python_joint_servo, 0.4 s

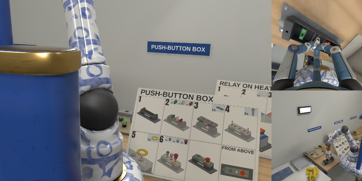R joints -45 24 -21 125 8 36 119, 377 146 75, -3 -8 -100, -17 -98 9, 7, tips 0 -17 147, 6 5 145, -8 5 144. Torso joints 582. Base. Camera -471 -244 468, 94 25 -23, 26 -96 3
arm.servo_j([-0.790, 0.412, -0.363, 2.188, 0.142, 0.635, 2.074])
arm.gripper.move(0.007)
arm.move_thumb(0.000, -0.017, 0.147)
arm.move_index(0.006, 0.005, 0.145)
arm.move_middle(-0.008, 0.005, 0.144)
torso.move(0.582)
base.move(0.000, 0.000, 0.000)

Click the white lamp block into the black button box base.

arm.servo_j([-0.761, 0.479, -0.336, 2.179, 0.174, 0.592, 2.036])
arm.gripper.move(0.000)
arm.move_thumb(0.001, 0.002, 0.137)
arm.move_index(0.000, -0.009, 0.138)
arm.move_middle(-0.006, -0.005, 0.141)
